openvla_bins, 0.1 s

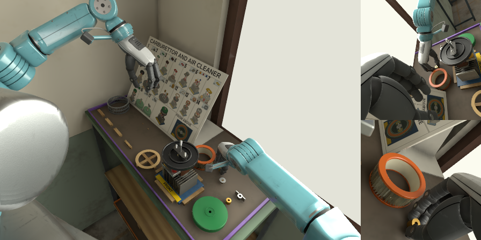R 136 157 746, -4 73 68, 1 -68 73, 6, tips 15 34 125, 24 55 125, 6 56 125. L -110 -103 669, -4 77 64, -94 -25 25, 25, tips 15 -27 124, 24 -66 125, 6 -67 125. Base. Camera 620, 4 -77 -64

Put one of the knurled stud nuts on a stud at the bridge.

128 123 124 128 128 128 0 128 128 128 128 128 128 128 128 128 128 128 128 128 128 128 66 128 128 128 128 128 128 128 128 128 128 128 128
